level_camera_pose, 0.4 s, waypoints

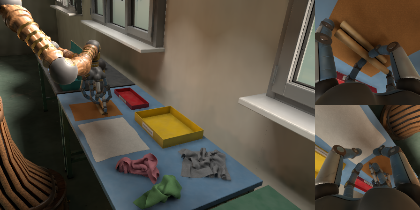R -333 589 1432, 0 100 0, -50 0 87, 54, tips 0 -37 179, 36 0 179, 0 36 179, -36 0 179. L -359 768 1723, 0 100 1, -91 0 -42, 16, tips 0 18 162, 121 0 175, 0 -18 162, -122 0 174. Base. Camera 808, 2 40 92, 100 -6 0
R417647608500600500450500587054t500500500i500500500m500500500r500500500 L410692681500600501409500458016t500500500i500500500m500500500r500500500 B500500500

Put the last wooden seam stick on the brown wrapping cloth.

L410695680500600501409500458001t500498499m500504498
